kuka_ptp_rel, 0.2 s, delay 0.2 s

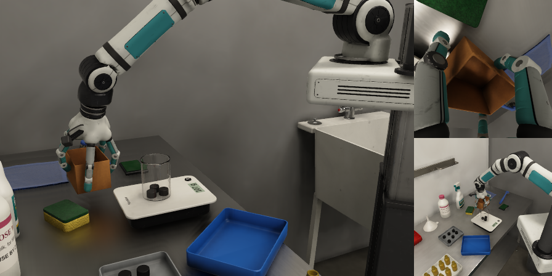R joints -35 64 66 -26 40 103, 691 355 996, 32 -12 -94, 60 -75 30, 156, tips 0 -93 146, 43 -15 147, 53 73 147, -44 60 148, -58 -18 149. Torso joints 881. Camera 68 1133 1364, 33 -89 -30, -94 -35 0

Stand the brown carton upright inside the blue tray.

PTP_REL {A1 0.01, A2 -0.09, A3 0.00, A4 0.05, A5 0.09, A6 -0.08}
GRIP(154.2)
